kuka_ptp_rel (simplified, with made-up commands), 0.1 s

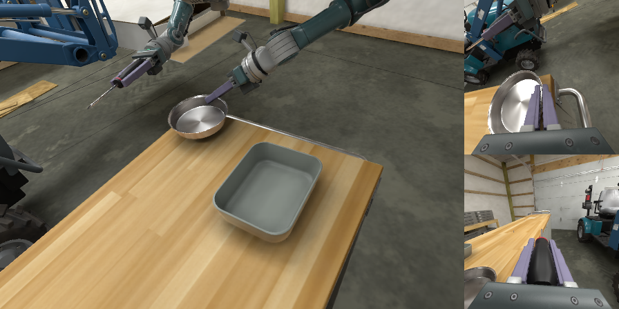R joints -6 39 -44 103 -123 -21 -23, 362 -80 1088, 84 55 -3, 54 -83 -15, 30. L joints -51 2 -13 125 -138 36 -92, 178 19 1002, 57 -59 -57, -82 -45 -35, 4. Torso joints 767. Camera 419 609 1395, -30 -66 -69, -84 53 -14

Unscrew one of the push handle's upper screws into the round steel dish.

R: PTP_REL {A1 -3.57, A2 0.17, A3 -0.84, A4 1.13, A5 -0.56, A6 -3.08, A7 -0.74}
R: GRIP(0.0)
L: PTP_REL {A1 -2.57, A2 4.36, A3 -1.36, A4 1.16, A5 4.07, A6 -3.64, A7 -2.76}
L: GRIP(0.0)
